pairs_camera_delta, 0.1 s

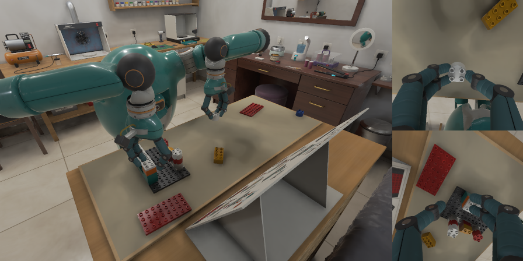R -120 82 519, -2 83 56, -92 -23 30, 40, tips 0 -29 145, 12 28 147, -12 28 147. L 72 -64 765, 4 81 58, -79 38 -48, 22, tips 0 20 145, 12 -19 146, -12 -17 146. Base. Camera 1334, -2 -83 -56

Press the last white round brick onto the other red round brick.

R: position x=-2 y=+34 z=-45 rotation rx=-0.6 ry=+14.6 rz=+8.7 grip=-1 thumb thumb_x=+0 thumb_y=+0 thumb_z=+0 index index_x=+0 index_y=+0 index_z=+0 middle middle_x=+0 middle_y=+0 middle_z=+0 | L: position x=-54 y=+18 z=-25 rotation rx=-0.3 ry=+0.2 rz=+0.7 grip=-15 thumb thumb_x=+0 thumb_y=-27 thumb_z=-13 index index_x=+0 index_y=+21 index_z=-8 middle middle_x=+0 middle_y=+22 middle_z=-9 | base forward=+0 left=+0 turn_left=+0.0
